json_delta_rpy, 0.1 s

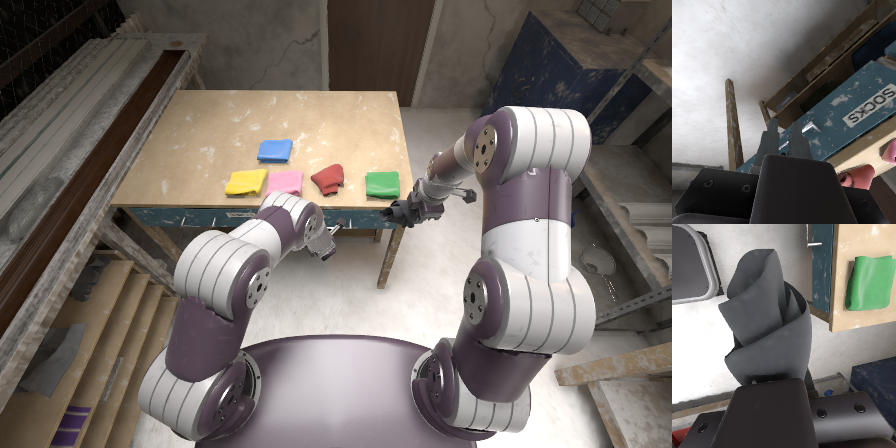R 486 -224 1012, 20 1 -98, 98 7 20, 17. L 520 49 793, 47 4 -88, 70 58 40, 16. Base. Head 0 55. Camera 16 -1 1649, 57 0 -82, 0 -100 0

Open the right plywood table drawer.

{"right": {"grip": 0.10}, "left": {"position": {"x": 13.4, "y": -7.2, "z": -0.4}, "rotation": {"roll": 5.1, "pitch": -3.2, "yaw": -7.6}}}
